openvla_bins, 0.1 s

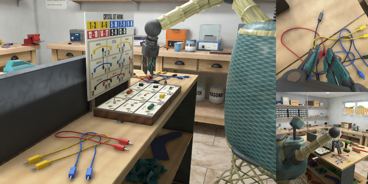R 55 -125 1467, -10 86 50, 95 -7 30, 21. Base. Camera 1219, 2 -96 -27

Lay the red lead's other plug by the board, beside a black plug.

128 132 130 128 128 128 49 128 128 128
